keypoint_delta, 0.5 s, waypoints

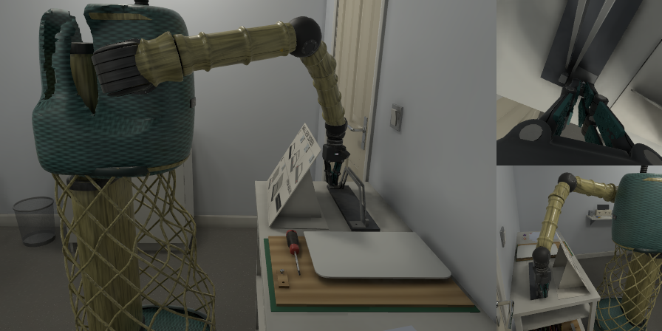R 350 534 1518, 0 100 0, -98 0 -17, 10. Base. Camera 568, 0 30 95, 100 -1 0

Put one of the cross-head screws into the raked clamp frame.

R505502500491501493510501510
